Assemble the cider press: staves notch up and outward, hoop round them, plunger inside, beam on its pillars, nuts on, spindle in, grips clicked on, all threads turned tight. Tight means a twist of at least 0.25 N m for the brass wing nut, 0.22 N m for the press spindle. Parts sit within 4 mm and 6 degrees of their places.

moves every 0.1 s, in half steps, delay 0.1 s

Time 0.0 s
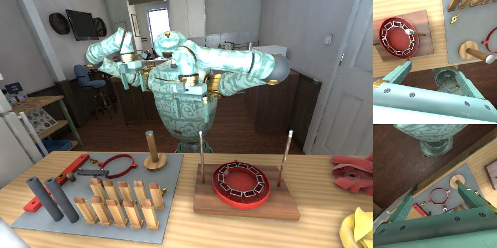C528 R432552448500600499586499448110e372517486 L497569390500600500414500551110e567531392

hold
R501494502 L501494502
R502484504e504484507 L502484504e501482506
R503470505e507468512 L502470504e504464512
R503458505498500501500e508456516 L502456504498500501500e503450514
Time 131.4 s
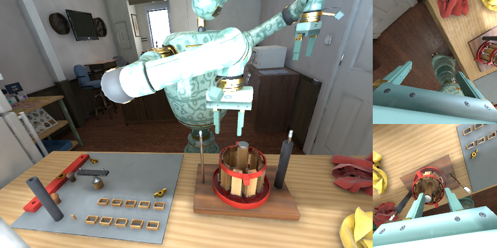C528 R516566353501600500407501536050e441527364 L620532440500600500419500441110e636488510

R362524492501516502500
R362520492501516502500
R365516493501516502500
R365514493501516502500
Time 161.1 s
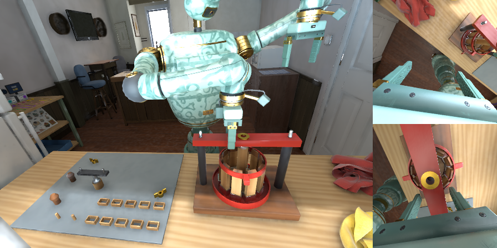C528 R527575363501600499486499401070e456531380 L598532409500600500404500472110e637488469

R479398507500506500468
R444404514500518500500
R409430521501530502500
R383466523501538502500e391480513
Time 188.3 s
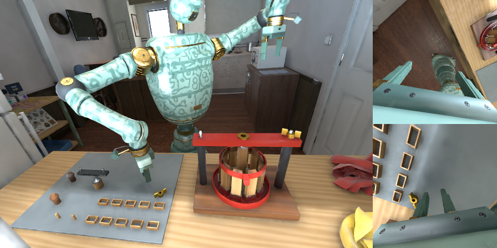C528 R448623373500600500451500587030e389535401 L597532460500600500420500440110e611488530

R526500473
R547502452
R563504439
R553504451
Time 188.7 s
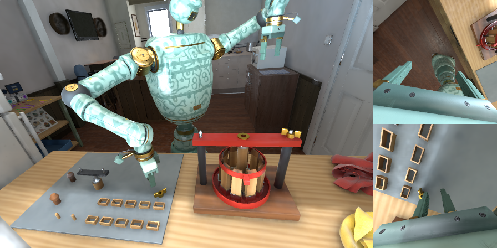C528 R457624364500600501451499587030e397542396 L596532460500600500420500440110e611488530

R531500470
R513498486
hold
R500500500
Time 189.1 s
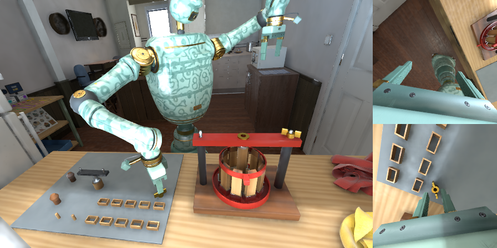C528 R461624360500600500451500587030e401545394 L596532460500600500420500440110e611488530

hold
R498502501
R501512502
R504524503500498500500
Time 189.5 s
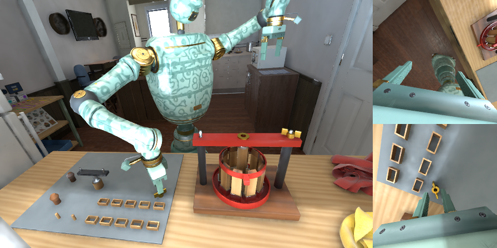C528 R461624360500600500451500587030e401545394 L596532460500600500420500440110e611488530

R504538503
R501544502
R498536501
R498524501498500501470
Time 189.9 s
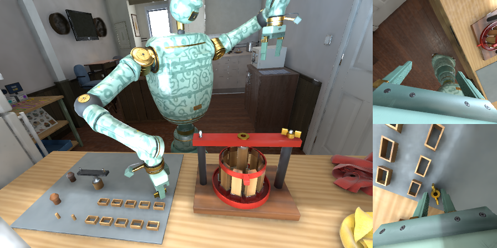C528 R462633360500600501450499587030e404549394 L596532460500600500420500440110e611488530

R500512500
R499506503500500500500
hold
R499504503
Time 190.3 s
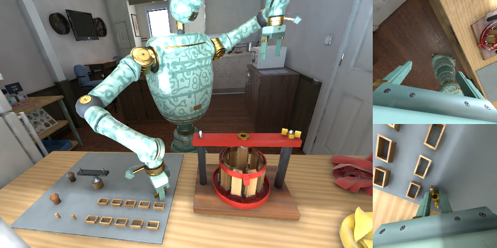C528 R462634360500600499450501587021e404550394 L596532460500600500420500440110e611488530

R499486503
R502462504500496500500
R515426503500480500500
R530398505500464500500
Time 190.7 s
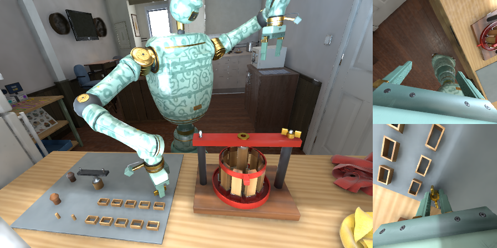C528 R463626360500600499445501584021e403547394 L596532460500600500420500440110e611488530

R542382507503452501500
R549378508503444501500
R554376508502440499500
R555376509502438499500
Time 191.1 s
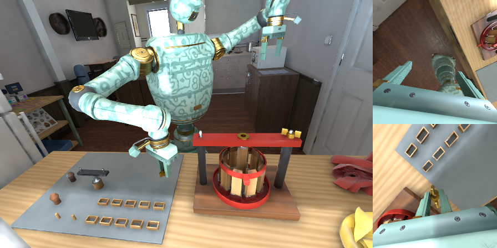C528 R471604361500600499421500561021e404541391 L596532460500600500420500440110e611488530

R558378510502434499500
R559384509500432500500
R562394510500428500500
R565410511502426499500
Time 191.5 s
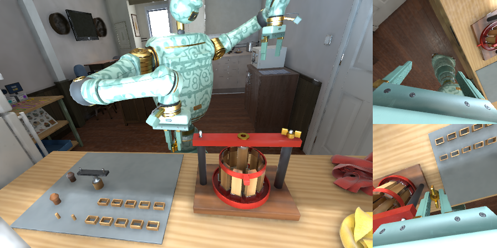C528 R484579363500600499401500516021e412533385 L596532460500600500420500440110e611488530

R566434510502424499500
R564456509500426500500
R557478508500434500500
R547492507500444500500
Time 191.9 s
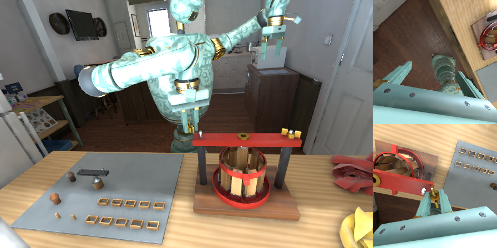C528 R499566365499600500409499458021e428523379 L596532460500600500420500440110e611488530

R531500504499462498500
R518502504499478498500
R508500502500490500500
R503500501500496500500
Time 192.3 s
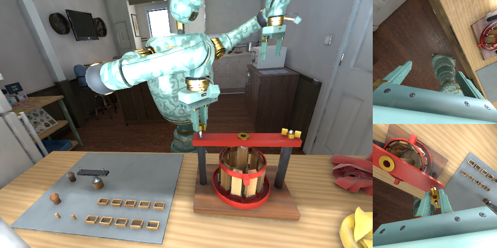C528 R504566366500600499420499440021e433523378 L596532460500600500420500440110e611488530

hold
hold
R497508504
R496516505499500498500
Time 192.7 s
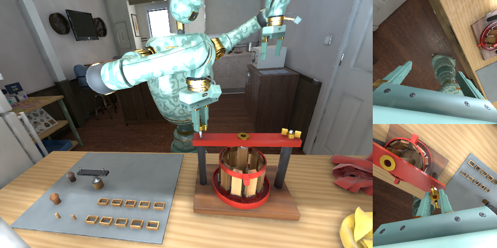C528 R504567366500600499420499440021e433523378 L596532460500600500420500440110e611488530

R496520505
R496518502
R498512501
hold
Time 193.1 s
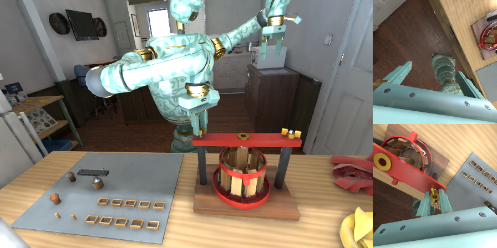C528 R503571366501600499420500440021e431525378 L596532460500600500420500440110e611488530

hold
hold
R499504503
R499510503
R498512501
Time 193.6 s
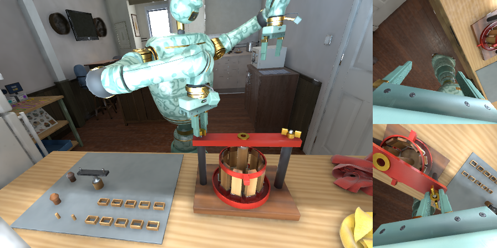C528 R503572367501600499420500440021e431526378 L596532460500600500420500440110e611488530

R498510501500508500500
R498506501500548500500
R498506501502590499500
R498506501502610499500
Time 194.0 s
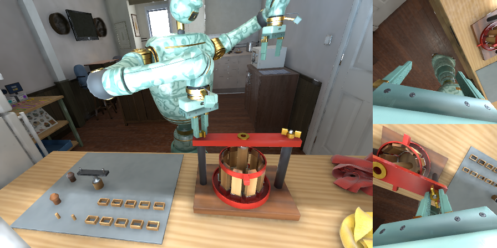C528 R504573367501600499405501469021e432528379 L596532460500600500420500440110e611488530

R498508501500606500537
R498506501500568500500
R498502501502528499500
hold
